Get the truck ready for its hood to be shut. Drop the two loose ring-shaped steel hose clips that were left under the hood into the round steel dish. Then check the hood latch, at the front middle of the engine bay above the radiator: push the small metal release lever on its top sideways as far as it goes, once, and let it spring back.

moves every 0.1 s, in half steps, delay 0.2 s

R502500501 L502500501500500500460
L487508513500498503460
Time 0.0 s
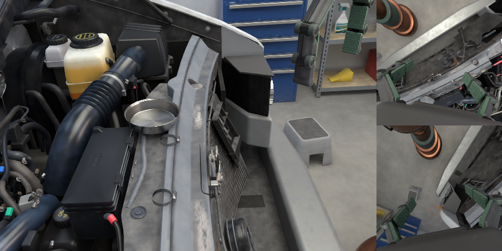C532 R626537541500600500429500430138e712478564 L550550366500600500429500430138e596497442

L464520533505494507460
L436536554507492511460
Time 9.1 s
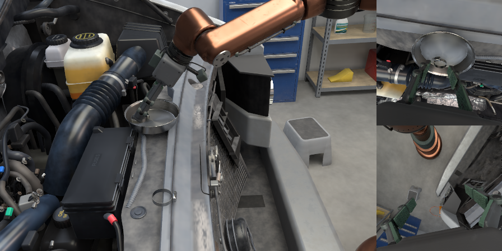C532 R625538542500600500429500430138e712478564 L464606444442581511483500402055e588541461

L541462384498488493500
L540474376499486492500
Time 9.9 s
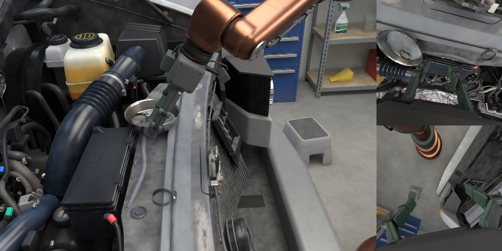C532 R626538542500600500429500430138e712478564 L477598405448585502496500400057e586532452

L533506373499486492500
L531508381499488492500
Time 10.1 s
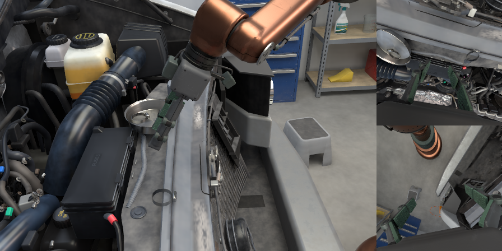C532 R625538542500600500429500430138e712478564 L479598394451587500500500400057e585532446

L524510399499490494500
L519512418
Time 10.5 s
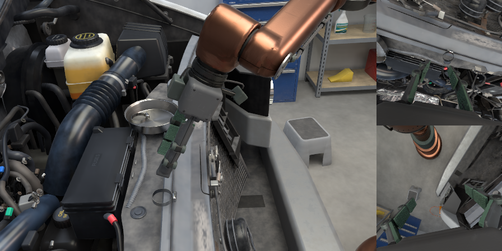C532 R626538541500600500429500430138e712478564 L484600376454589497506500400057e584533434

L502508484498500499500
L501506493
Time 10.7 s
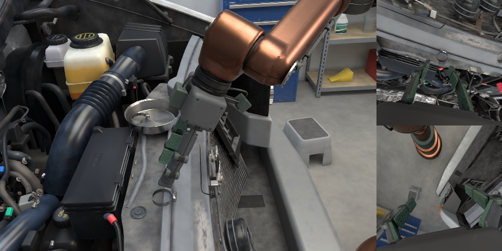C532 R625538541500600500429500430138e712478564 L484601372454589497507500400057e583534432

hold
hold
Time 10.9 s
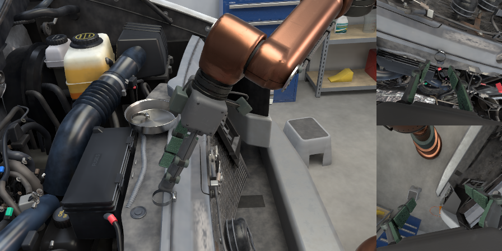C532 R626538542500600500429500430138e712478564 L484602372455589497507500400057e583535431

hold
hold
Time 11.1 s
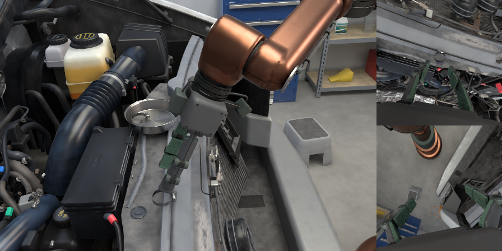C532 R625538541500600500429500430138e712478564 L484602371455589497507499400057e583535430

L499512502
L495528503502500501500
L492544504
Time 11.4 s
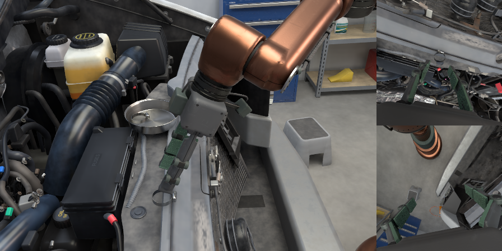C532 R626538542500600500429500430138e712478564 L484602371455589496507499400057e583535430

L490548503
L492546501
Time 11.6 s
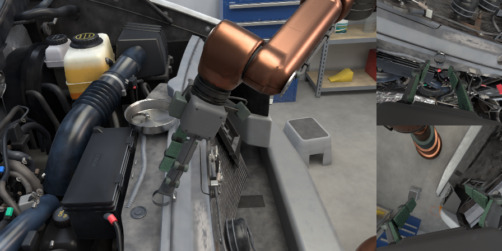C532 R626538542500600500429500430138e712478564 L483606372454589497507500400057e583537430

L493538499
L494526501
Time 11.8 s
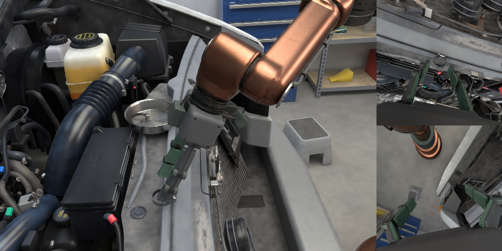C532 R625538541500600500429500430138e712478564 L482611372454589497507500400057e583540429

L496518499
hold
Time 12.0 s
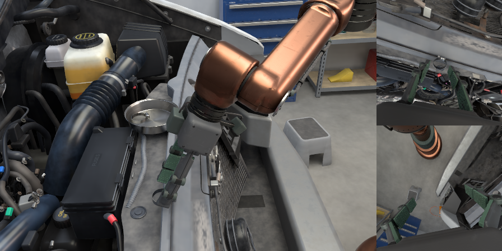C532 R626538542500600500429500430138e712478564 L482613372454589497507500400057e583542428

hold
hold
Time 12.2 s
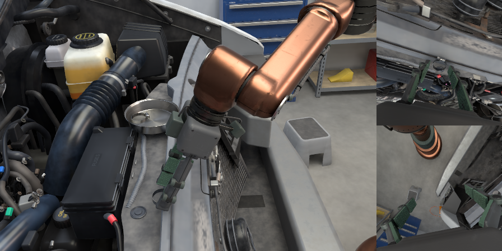C532 R625538542500600500429500430138e712478564 L481614372454589497507500400057e583543427

L503498500500500500479
hold
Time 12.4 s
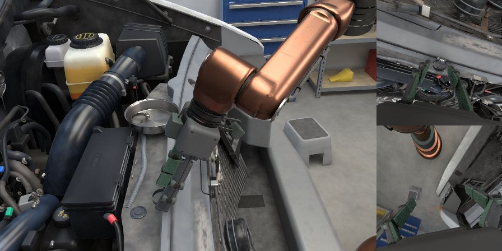C532 R625538542500600500429500430138e712478564 L481614372454589497507500400057e583543427

hold
hold
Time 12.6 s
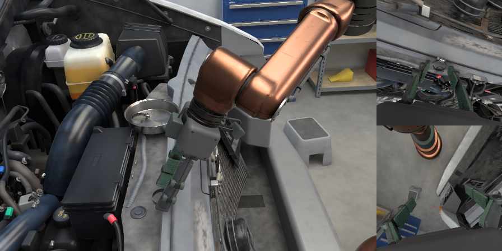C532 R626538542500600500429500430138e712478564 L481614372454589497507500400050e583543427

hold
hold
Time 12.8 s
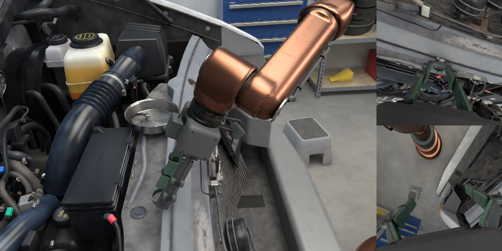C532 R625538542500600500429500430138e712478564 L481614372454589497507500400041e583543427

L502498501500500500494
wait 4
L503480515
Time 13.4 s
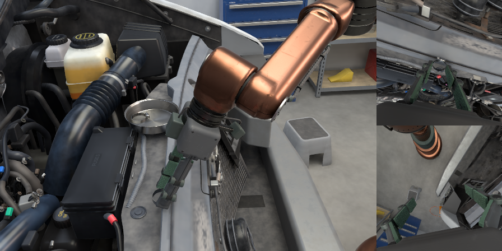C532 R625538542500600500429500430138e712478564 L482614372454589497507500400041e583543427

L504460537
L504446572
L501446601
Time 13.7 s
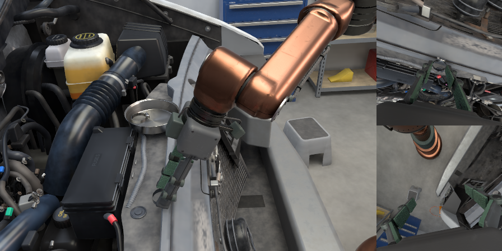C532 R625538541500600500429500430138e712478564 L482612374454589497507501400041e583541430

L497452623498502499500
L493460630498504499500
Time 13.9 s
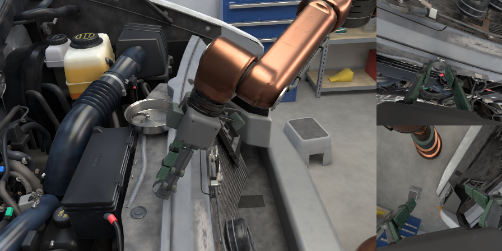C532 R625538541500600500429500430138e712478564 L482608379454589498507501400041e583537437

L489468632
L489472632500506500500
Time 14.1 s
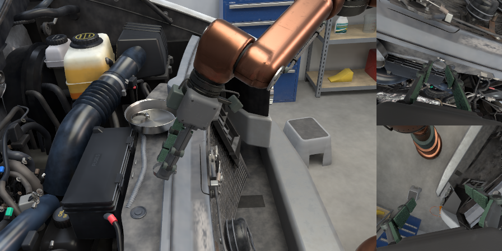C532 R626538542500600500429500430138e712478564 L481604389454589497506500400041e584534445

L488476634
L488480637501506498500
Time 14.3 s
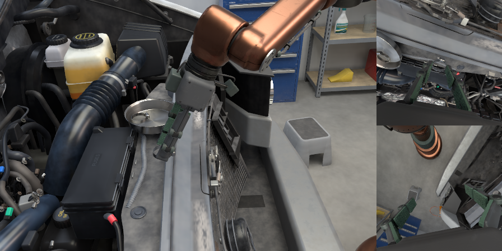C532 R625538542500600500429500430138e712478564 L480602400454589498505500400041e586533452

L487484638
L487486635501506498500
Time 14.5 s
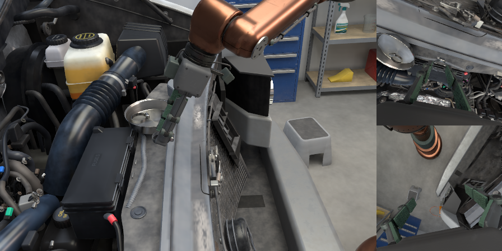C532 R626538542500600500429500430138e712478564 L479600414454589498503500400041e588532458

L489492627
L490496615502504501500
